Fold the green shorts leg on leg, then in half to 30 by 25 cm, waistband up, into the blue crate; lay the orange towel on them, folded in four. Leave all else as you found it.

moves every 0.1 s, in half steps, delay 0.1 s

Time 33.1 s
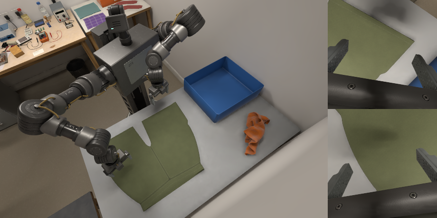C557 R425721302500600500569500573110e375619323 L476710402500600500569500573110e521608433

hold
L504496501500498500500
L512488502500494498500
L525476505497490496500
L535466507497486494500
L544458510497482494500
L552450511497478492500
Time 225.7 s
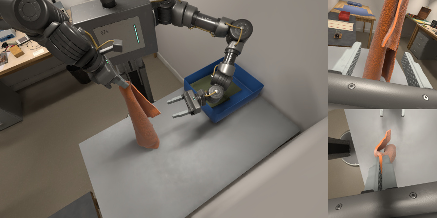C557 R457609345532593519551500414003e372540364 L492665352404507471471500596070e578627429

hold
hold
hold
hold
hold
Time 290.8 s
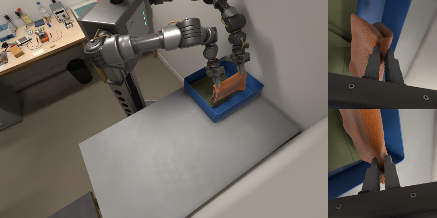C557 R564701409526586456544449426009e516605401 L603701432526586456544449426010e557615512

R500540500 L500540500502500500500
R499538504502500500500e502538498 L499538504502500500500
R493536509e501542496 L495538509
R490532513502500502500e500536502 L492532513500500500500
R486530520e498528512 L486530520502500502500
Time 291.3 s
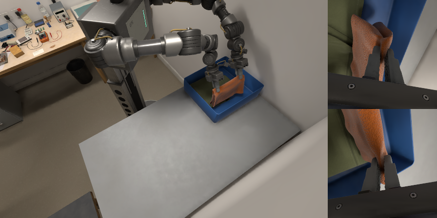C557 R564710409526587458544450425009e517614400 L603710432525587457544450425010e556621510

R483526526 L485524526
R482524529500500500500 L482524531
R482522529502500500500 L484520530500500500500
R481520527 L482522529502500500500
R482522529502500502500 L484522528
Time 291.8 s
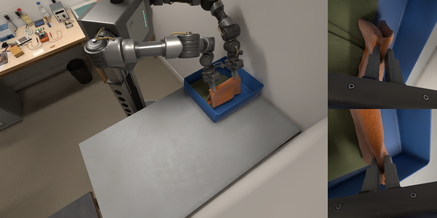C557 R560717415525588459545452425009e516620404 L600717439525588458545452425010e557625515

R481522527 L483522526502500502500
R483522526502502502500 L484520528502500502500
R483520526 L483520526
R483518524502500502500 L485518524
R485516522 L487516522502500500500
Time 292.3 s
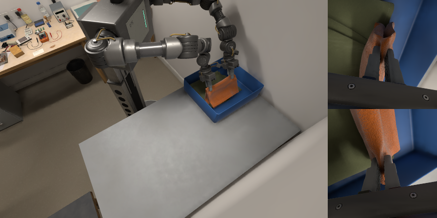C557 R557722421524588460545453424009e515624409 L596722445524588460545453424010e556627521

R488514518 L488514518
R490512513e497522508 L492512515
R493508509e498518500 L493508511e501498504
R495506507e498514498 L495506509500500502500
Re498506500
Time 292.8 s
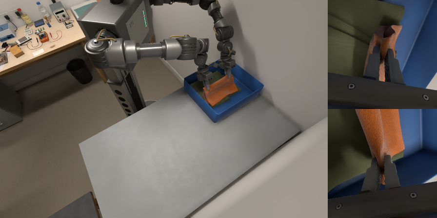C557 R554726426524589461545454424009e514628411 L593726450524589461545454424010e556628524

hold
hold
hold
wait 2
R498502502502500502500 L498500502502500500500
R497504504 L497502504
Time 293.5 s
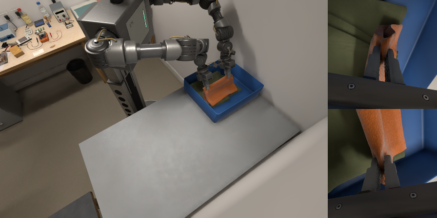C557 R553726427524589461545454424009e514629411 L593726450523589461546455424010e556628524

R495506509504500501500 L495506509504500501500
R493508511504500503500 L493510511504500501500
R492510513506500503500 L492512513506500503500
R490512513507500505500 L490514515506500503500
R488514516507500505500 L490512515509500505500
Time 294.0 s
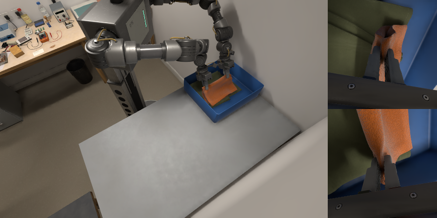C557 R552728429522591464546458422009e514630411 L591728453522591464547458422010e556628524

R488514516507502505500 L490514515509500505500
R490514515509500505500 L492514515509500505500
R492514515509500505500 L490516517507500505500
R490516513509500505500 L492514515507500505500
R490516513507500505500 L492514515508500503500
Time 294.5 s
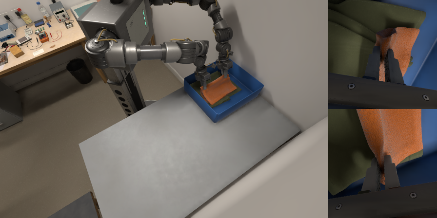C557 R550731433519593469548464420008e514632411 L589732456518593469548464420010e556629523

R490516513507500505500 L492516513508500503500
R492516513507500505500e497520494 L492516513509500505500
R491516511506500503500e496522488 L493516511507500505500
R495514507506500503500e496522486 L495514509506500503500
R495510507506500503500e499512492 L495510507504500501500
